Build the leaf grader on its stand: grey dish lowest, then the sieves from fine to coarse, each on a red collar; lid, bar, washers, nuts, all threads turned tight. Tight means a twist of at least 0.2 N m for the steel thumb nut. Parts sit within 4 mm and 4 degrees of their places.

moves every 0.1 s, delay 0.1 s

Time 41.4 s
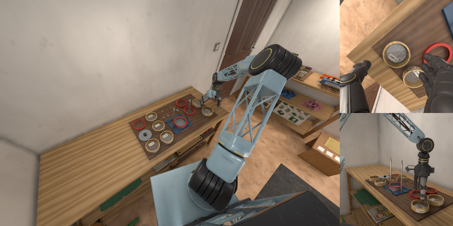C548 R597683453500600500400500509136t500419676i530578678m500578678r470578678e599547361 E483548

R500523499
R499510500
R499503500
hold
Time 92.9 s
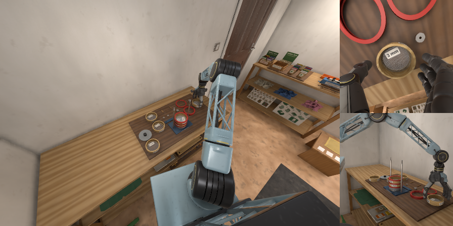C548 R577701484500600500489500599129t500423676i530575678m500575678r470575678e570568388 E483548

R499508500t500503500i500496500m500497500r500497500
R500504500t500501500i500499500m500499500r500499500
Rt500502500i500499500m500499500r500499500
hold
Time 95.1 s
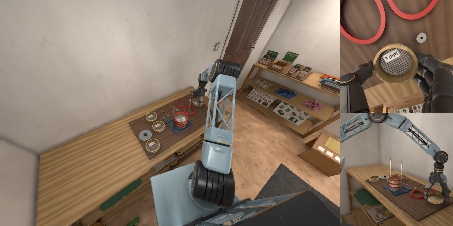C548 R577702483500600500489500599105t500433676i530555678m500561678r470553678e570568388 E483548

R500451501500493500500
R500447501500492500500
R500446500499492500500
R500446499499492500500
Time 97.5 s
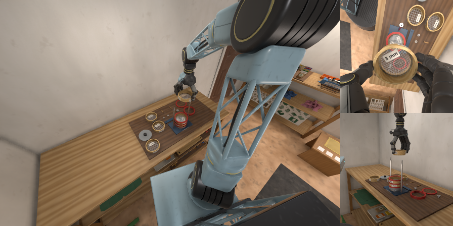C548 R529629419500600501425500566105t500433675i530555678m500561678r470553678e550505320 E483548

R491545489499492500500
R497551496500492501500
R500554499500492501500e511514533
R501553500500492500500
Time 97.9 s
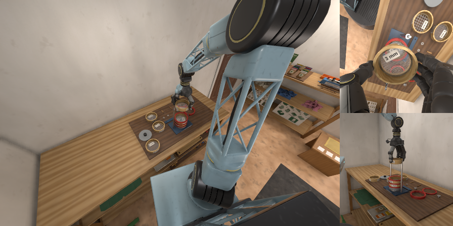C548 R526649414500600500418500557105t500433675i530555678m500561678r470553678e550507325 E483548

R500550501500493500500
R500546500500494500500
R500536499501496500500
R501523500
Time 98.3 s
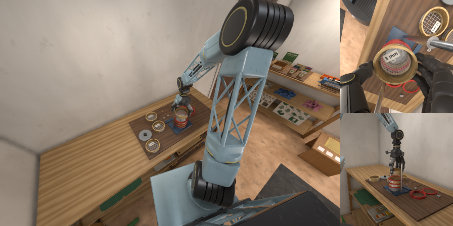C548 R526671414500600499413500549105t500433675i530555678m500561678r470553678e553515340 E483548

R500510500
hold
R500500499
hold
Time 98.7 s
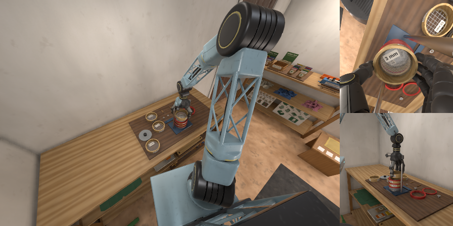C548 R526675414500600500412500548105t500433675i530555678m500561678r470553678e553517345 E483548

R500500500
R500505501
R500510501
R500511500
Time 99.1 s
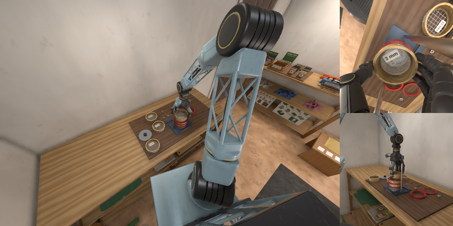C548 R526676414500600500412500548105t500433675i530555678m500561678r470553678e553518345 E483548

R500509500
R500507500
R500505500
hold
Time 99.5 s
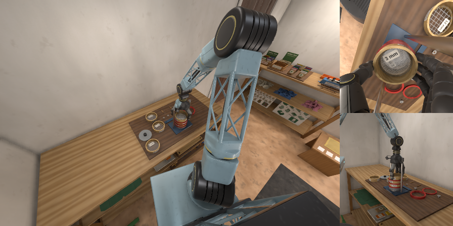C548 R526680414500600500413500548105t500433675i530555678m500561678r470553678e553520348 E483548

R500501499
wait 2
R500502500t500508501i500495500m500494501r500498500
Rt500503500i500498500m500498500r500499500
Rt500499500i500501500m500501500r500501500
hold
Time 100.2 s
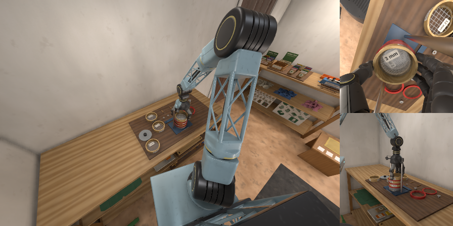C548 R526681414500600500413499548106t500432675i530555678m500561678r470553678e553520349 E483548

Rt500499500i500501500m500501500r500501500
R500499500i500501500m500501500r500502500
R500489500t500497500i500503500m500503500r500503500
R500477500t500495500i500509500m500506500r500509500
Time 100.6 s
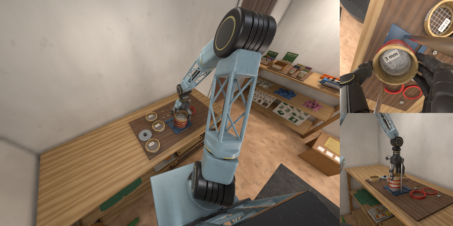C548 R526681414500600500413500548109t500430675i530556678m500563678r470554678e553520349 E483548

R499461500t500494500i500513500m500509500r500514500
R500450500t500495500i500512500m500508500r500514500
R500444502t500498500m500504500
R501444505499499500500t500501500
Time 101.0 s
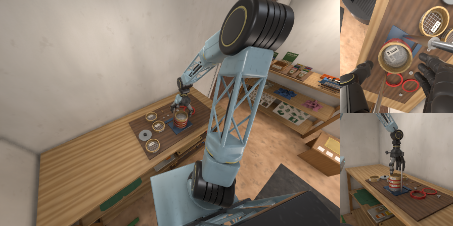C548 R526669414500600501412500548120t500426675i530566678m500569678r470565678e553513338 E483548

R501447513
R502452524499499500500
R503462537
R504474547500498500500e509512524
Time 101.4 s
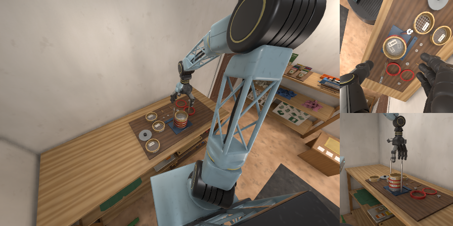C548 R526643420500600500412500547122t500427675i530571678m500572678r470571678e552508328 E483548

R505488553500497500500
R506498556500497500500
R505505557500497500500
R505509556500498500500
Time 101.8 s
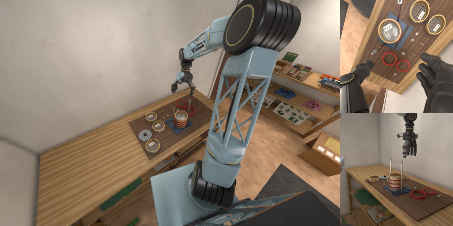C548 R528635441500600500410500544122t500427675i530571678m500572678r470571678e556516341 E483548

R505512555501498500500
R505516554501497500500
R505523551501497500500
R504531547
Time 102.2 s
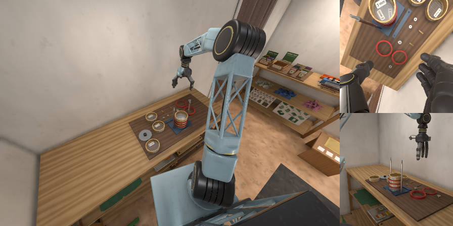C548 R530640465500600499408500540122t500427675i530571678m500572678r470571678e557530361 E483548

R503539540501498499500
R502546532
R502552522502499500500
R502555513e504529520
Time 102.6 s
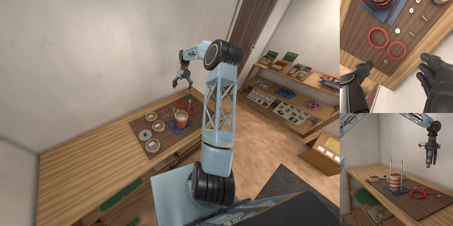C548 R531656482500600498407501538122t500427675i530571678m500572678r470571678e556548378 E483548

R501556506e504526517
R500557502e502524515
R499555500
R500550499
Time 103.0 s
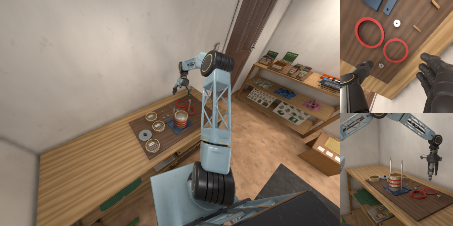C548 R531676486500600499407500537122t500427675i530571678m500572678r470571678e557560386 E483548

R500538499
R500525499
R500511500
hold
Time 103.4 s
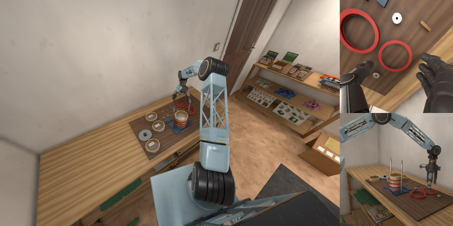C548 R531696486500600500407500537122t500427675i530571678m500572678r470571678e557568390 E483548

hold
hold
hold
hold
R500507499t500505500i500496500m500496500r500497500
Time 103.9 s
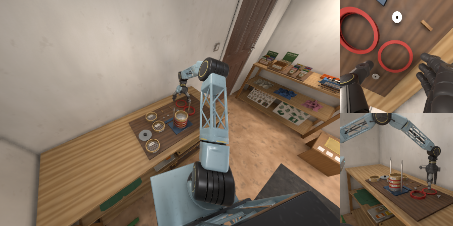C548 R531697486500600500407500537122t500427675i530571678m500572678r470571678e557568390 E483548

R500514499500500501500t500509500i500493500m500492500r500493500
R500516500t500512500i500490500m500489500r500490500
R500514500501500501500i500494500m500494500r500495500
R499513500i500495500m500494500r500495500
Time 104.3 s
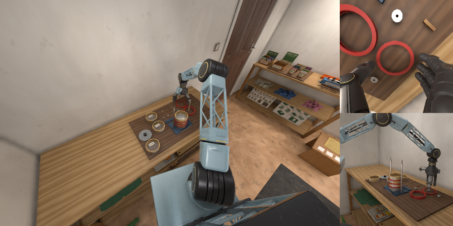C548 R531702486499600500407499537108t500434675i530565678m500565678r470565678e557571391 E483548

R500511500t500495501i500499500m500498500r500499500
R500507500t500498501i500497500m500496500r500497500
R500505499t500498500m500499500
Rt500504500r500498500
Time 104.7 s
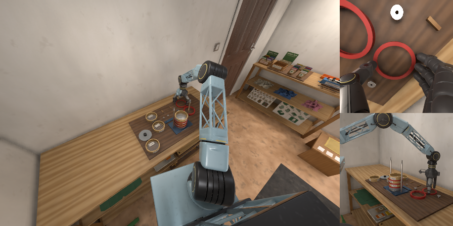C548 R531706486498600501407498537102t500435676i530561678m500560678r470562678e557573393 E483548

Rt500503500i500498500m500498500
Rt500507500i500497500m500497500r500497500
R500502500t500510500i500495500m500495500r500495500
Rt500512500i500494500m500493500r500494500
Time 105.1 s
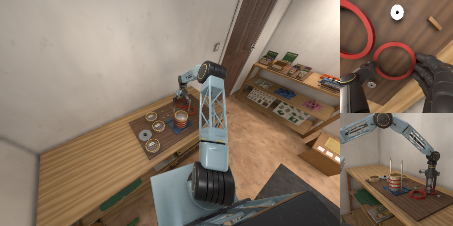C548 R531707486499600501407499537099t500436676i530558678m500558678r470560678e557573393 E483548

Rt500517500i500491500m500489500r500492500
Rt500518499i500491500m500488500r500491500
Ri500492500
Rt500516499r500495500
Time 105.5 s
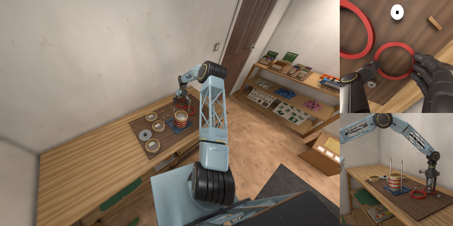C548 R531707486499600501407499537089t500444676i530552678m500556678r470552678e557573393 E483548

hold
Rm500488500
R500502500
R500495499
R500485499
R500469500
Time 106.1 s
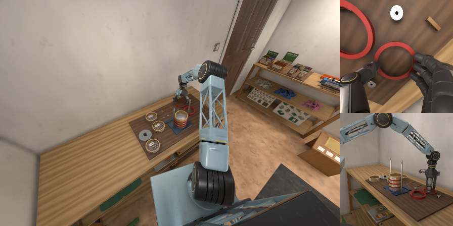C548 R531705486498600501407498537089t500444676i530552678m500556678r470551678e557573392 E483548

R500458500
R500451500
R500447500
R500445500
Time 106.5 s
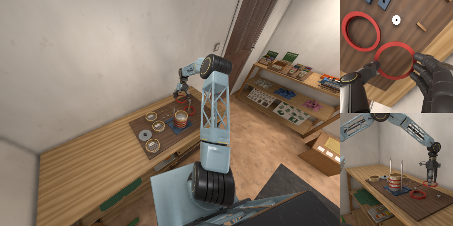C548 R531687486498600501407498537089t500444676i530552678m500556678r470551678e557563388 E483548

R500445500e503479486
R500446499
R500447497
R498449489
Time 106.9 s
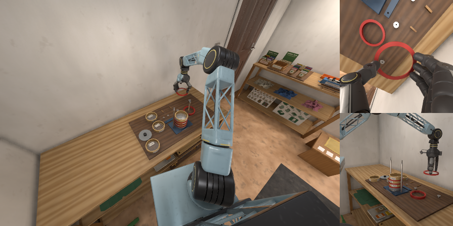C548 R531663486498600501407498537089t500444676i530552678m500556678r470551678e558553381 E483548

R497453479499501500500
R497462466499502500500
R496471456499502500500
R496478450499502500500
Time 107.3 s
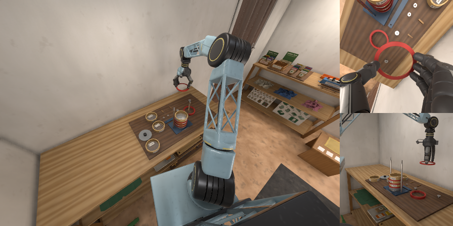C548 R530644474499600501408498539089t500444676i530552678m500556678r470551678e558539370 E483548

R496482449499503500500
R496483449499503500500
R495483448499503500500
R495483448499502499500
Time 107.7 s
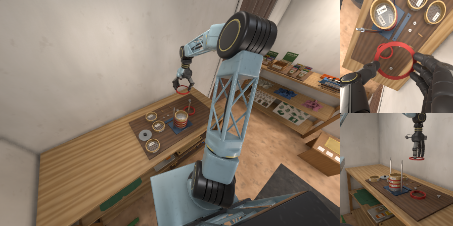C548 R529636452499600501409498542089t500444676i530552678m500556678r470551678e557523352 E483548

R495484448499502499500
R495484448498503500500
R496486448498503500500
R496497453499502500500
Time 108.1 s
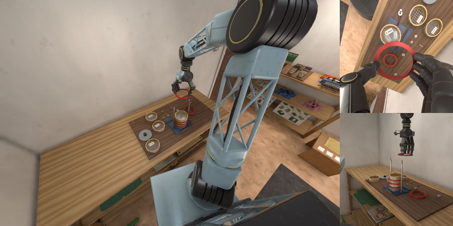C548 R527629430500600501411499546089t500444676i530552678m500556678r470551678e553510331 E483548

R496512460499502500500
R498531474e502498496
R499546487
R500554496
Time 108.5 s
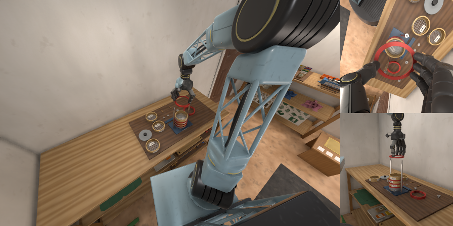C548 R525637415500600501412500548089t500444676i530552678m500556678r470551678e551505320 E483548

R500554499
R500551499
R500547499
R500535500
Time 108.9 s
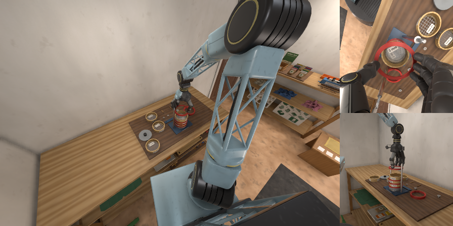C548 R525658414500600499412500548089t500444676i530552678m500556678r470551678e553511334 E483548

R500523500
R500511500
R500503500
hold
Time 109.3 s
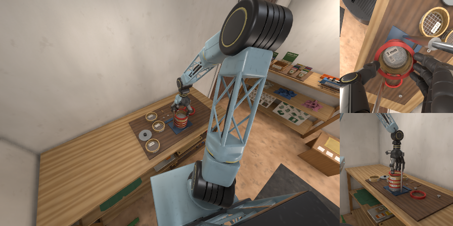C548 R525669414500600500412500548089t500444676i530552678m500556678r470551678e554515341 E483548

hold
R501503500
R501507499
R501508499
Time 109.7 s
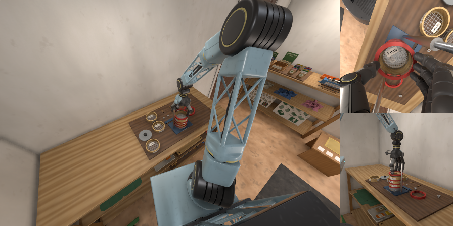C548 R526670414500600500412500548089t500444676i530552678m500556678r470551678e554515341 E483548

R501507500
R501505500
R500503500
R500501499
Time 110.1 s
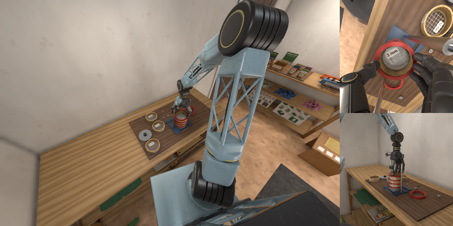C548 R526673414500600500412500548089t500444676i530552678m500556678r470551678e554517343 E483548

hold
R500500500
hold
R500500500i500493500r500496500
Rt500507501i500500501m500495501r500502501
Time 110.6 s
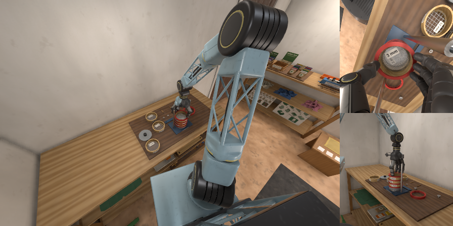C548 R526673414500600500412500548089t500444676i530553678m500556678r470551678e554517344 E483548

R500499500t500490502i500512501m500508501r500514501
R500499500t500482501i500520500m500515500r500518500
R500499500t500479499i500519499m500517499r500520499
Rt500484499r500512499
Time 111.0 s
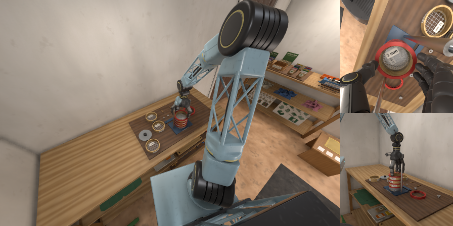C548 R526673414500600500412500548108t500435678i530566679m500566679r470565679e554517343 E483548

R500498500m500505499r500506499
R496490501
R490483503t500499499
R474483507500498500500t500500499
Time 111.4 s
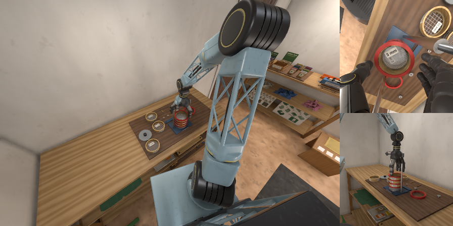C548 R525671414500600500412500548126t500424677i530573678m500573678r470573678e553516342 E483548

R458487511500496500500
R448494514500495499500
R446500515500495500500
R446505515500496500500e482515524
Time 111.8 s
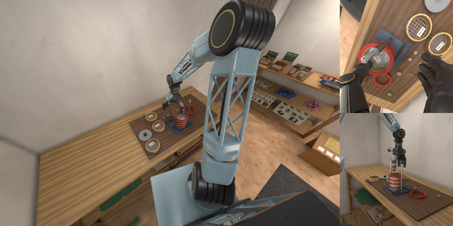C548 R506666419501600500410500543126t500424676i530573678m500573678r470573678e547516344 E483548

R447506515500496500500
R447507514500495500500
R447509514501495501500
R449515514501495501500
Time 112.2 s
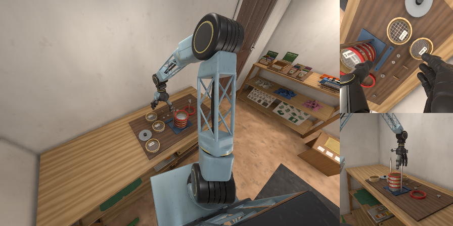C548 R483668425501600499407501536126t500424676i530573678m500573678r470573678e538524355 E483548

R451520513501496501500
R456529512500496500500
R463537510500497500500
R475543507501498501500
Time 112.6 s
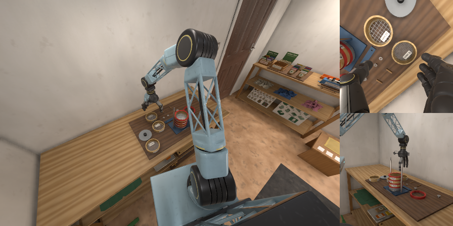C548 R463679431501600499405501530126t500424676i530573678m500574678r470573678e526534366 E483548

R485543504
R494534502501499501500
R499523501
R501510500
